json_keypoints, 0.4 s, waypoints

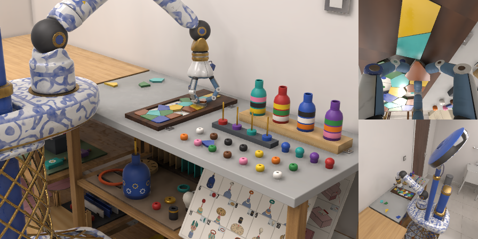R 526 -201 20, -10 -14 -98, -22 -96 16, 35, tips 0 -27 133, 21 12 132, -22 12 133. Base. Camera -849 -1551 708, 64 68 -36, 73 -69 0
{"arm": {"points": [538.8, -184.4, 138.6, 532.2, -174.4, 16.1, 520.2, -227.4, 24.8], "thumb": [0.0, -27.2, 132.5], "index": [21.4, 12.1, 131.9], "middle": [-21.8, 11.9, 132.9]}, "base": [0.0, 0.0, 0.000]}

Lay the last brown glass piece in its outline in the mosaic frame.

{"arm": {"points": [538.8, -184.4, 135.4, 530.7, -181.6, 14.0, 521.9, -220.3, 20.4], "thumb": [0.0, -25.5, 131.6], "index": [19.1, 10.6, 131.0], "middle": [-19.1, 9.5, 130.8]}}
